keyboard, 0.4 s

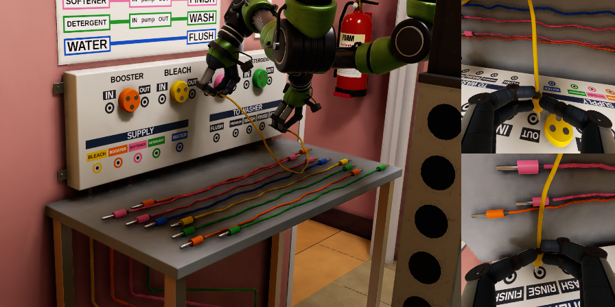R 168 453 1761, -31 94 12, -61 -10 -78, 4, tips 0 -10 127, 12 11 130, -12 12 132. L -26 312 1526, -14 95 28, -67 11 -73, 5, tips 0 10 126, 12 -12 130, -12 -12 131. Base. Camera 530, 1 29 96, 100 -4 0

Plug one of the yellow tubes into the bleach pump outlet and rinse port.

R> a2 f4 w1 q4 x4 L> a8 f10 w10 k1 e4 x5
